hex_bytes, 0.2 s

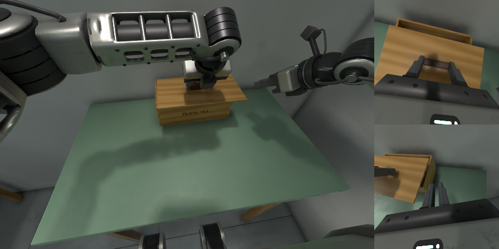R 227 258 394, -39 64 66, 86 0 51, 10. L 38 261 396, -9 82 56, 99 0 15, 60. Base. Head -9 49. Camera 416, 0 75 66, 100 0 0

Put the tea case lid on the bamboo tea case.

800800800800800800E8B95679B91A80F8077E8875800800800800800
